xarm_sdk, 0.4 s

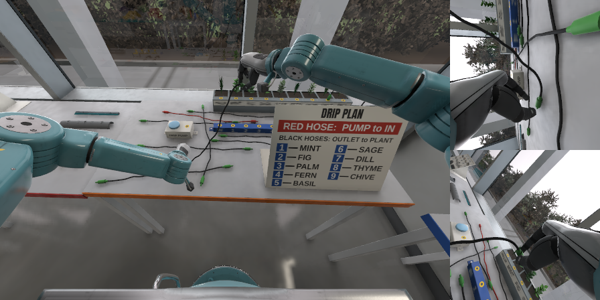R 663 -60 288, 39 21 -90, 74 50 44, 2, tips 14 33 124, 16 58 126, 7 44 67. L 543 208 37, 29 64 -71, -92 39 -3, 11, tips 15 -28 125, 15 -66 125, 6 -43 74. Base. Head 0 50. Camera 146 0 556, 64 0 -76, 0 -100 0
right.set_servo_cartesian([662.7, -59.9, 287.8, 153.9, 2.3, 123.1])
right.set_gripper_position(19)
right.move_thumb(13.8, 33.5, 124.3)
right.move_index(15.8, 57.7, 126.1)
right.move_middle(6.6, 43.7, 66.8)
left.set_servo_cartesian([543.4, 208.1, 37.0, -177.4, 44.8, -110.8])
left.set_gripper_position(100)
left.move_thumb(15.0, -28.5, 124.7)
left.move_index(15.2, -66.0, 125.3)
left.move_middle(6.1, -43.5, 74.1)
base.move(0.0, 0.0, 0.0)
head.move(0.0, 49.9)

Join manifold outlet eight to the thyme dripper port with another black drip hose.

right.set_servo_cartesian([663.0, -60.0, 287.6, 153.9, 2.2, 123.1])
right.set_gripper_position(0)
right.move_thumb(15.1, 40.3, 122.5)
right.move_index(16.8, 50.8, 124.0)
right.move_middle(6.6, 43.7, 66.9)
left.set_servo_cartesian([543.7, 209.1, 11.4, -177.2, 44.8, -109.1])
left.set_gripper_position(102)
left.move_thumb(15.0, -28.5, 124.8)
left.move_index(15.0, -66.1, 125.3)
left.move_middle(6.1, -43.5, 74.2)
base.move(0.2, -0.2, 0.0)
